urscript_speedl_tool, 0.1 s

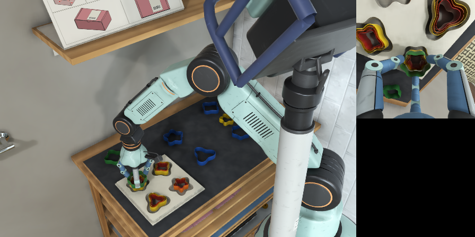R -168 902 824, 0 100 0, -77 0 -64, 55, tips 0 -35 146, 30 17 147, -31 18 147. Base. Camera 1823, -2 62 79, 100 3 0

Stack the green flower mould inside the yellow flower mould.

speedl(in_tool([0.000, 0.002, 0.037, 0.00, 0.00, 0.00]), a=5)
rq_move(183)
set_thumb([0.000, 0.000, 0.000])
set_index([0.000, 0.000, 0.000])
set_middle([0.000, 0.000, 0.000])
set_base([0.000, 0.000, 0.00])
